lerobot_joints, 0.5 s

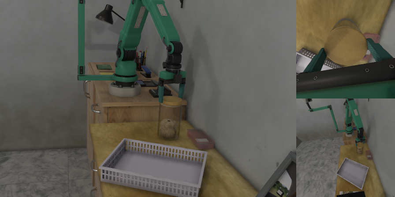R joints -19 21 115 44 0, 383 134 922, 0 0 -100, -33 94 0, 97. Camera 1659 -310 1314, -93 25 -28, 24 97 6
{"j1.pos": -19.3, "j2.pos": 21.0, "j3.pos": 115.2, "j4.pos": 43.6, "j5.pos": -0.1, "grip.pos": 88}

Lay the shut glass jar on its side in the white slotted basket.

{"j1.pos": -19.3, "j2.pos": 23.6, "j3.pos": 112.1, "j4.pos": 48.1, "j5.pos": 0.2, "grip.pos": 100}
